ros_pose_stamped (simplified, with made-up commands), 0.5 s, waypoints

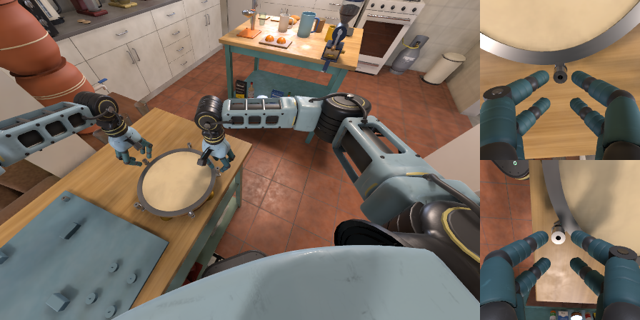R 456 -48 70, 0 0 -100, 64 77 0, 24, tips 18 -21 131, 19 20 131, -19 20 131, -19 -20 131. L 572 224 70, 0 0 -100, -62 78 0, 24, tips 19 20 131, 19 -20 131, -19 -20 131, -19 21 131. Base. Head -18 54. Camera 124 -21 549, 55 -18 -82, -30 -95 0
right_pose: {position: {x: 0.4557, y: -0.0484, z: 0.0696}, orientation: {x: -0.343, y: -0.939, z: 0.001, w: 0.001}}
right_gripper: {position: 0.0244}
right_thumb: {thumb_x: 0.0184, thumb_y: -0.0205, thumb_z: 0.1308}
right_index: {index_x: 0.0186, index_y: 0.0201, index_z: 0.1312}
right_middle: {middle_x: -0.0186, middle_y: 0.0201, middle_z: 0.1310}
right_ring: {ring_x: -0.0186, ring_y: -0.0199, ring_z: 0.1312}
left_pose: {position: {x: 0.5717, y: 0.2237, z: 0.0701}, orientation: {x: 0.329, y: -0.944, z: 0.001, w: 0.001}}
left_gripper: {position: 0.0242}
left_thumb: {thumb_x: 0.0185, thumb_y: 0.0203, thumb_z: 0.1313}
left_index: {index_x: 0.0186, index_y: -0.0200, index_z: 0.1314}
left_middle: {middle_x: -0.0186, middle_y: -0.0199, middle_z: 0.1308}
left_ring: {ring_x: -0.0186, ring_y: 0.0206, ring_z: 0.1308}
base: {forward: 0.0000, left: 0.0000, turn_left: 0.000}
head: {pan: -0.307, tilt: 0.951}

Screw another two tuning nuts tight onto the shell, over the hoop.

right_pose: {position: {x: 0.4553, y: -0.0510, z: 0.0649}, orientation: {x: -0.373, y: -0.928, z: 0.002, w: 0.001}}
right_gripper: {position: 0.0093}
right_thumb: {thumb_x: 0.0184, thumb_y: -0.0125, thumb_z: 0.1308}
right_index: {index_x: 0.0186, index_y: 0.0128, index_z: 0.1313}
right_middle: {middle_x: -0.0186, middle_y: 0.0116, middle_z: 0.1310}
right_ring: {ring_x: -0.0186, ring_y: -0.0126, ring_z: 0.1312}
left_pose: {position: {x: 0.5725, y: 0.2230, z: 0.0651}, orientation: {x: 0.298, y: -0.954, z: 0.001, w: 0.002}}
left_gripper: {position: 0.0000}
left_thumb: {thumb_x: 0.0185, thumb_y: 0.0144, thumb_z: 0.1313}
left_index: {index_x: 0.0186, index_y: -0.0139, index_z: 0.1315}
left_middle: {middle_x: -0.0186, middle_y: -0.0130, middle_z: 0.1318}
left_ring: {ring_x: -0.0186, ring_y: 0.0119, ring_z: 0.1309}
base: {forward: -0.0002, left: 0.0001, turn_left: 0.000}
